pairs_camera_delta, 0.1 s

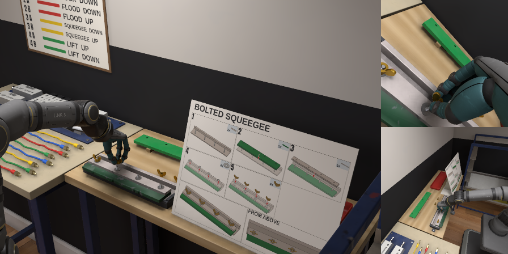R -206 92 1409, 2 89 45, 63 -36 69, 4, tips 13 30 104, 18 45 105, 4 48 105. Base. Camera 784, -2 -89 -45

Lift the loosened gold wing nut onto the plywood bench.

position x=+19 y=-17 z=+22 rotation rx=+0.0 ry=-0.8 rz=-0.4 grip=-4 thumb thumb_x=+0 thumb_y=+12 thumb_z=-4 index index_x=+0 index_y=-7 index_z=-3 middle middle_x=+0 middle_y=-6 middle_z=-3 | base forward=+0 left=+0 turn_left=+0.0
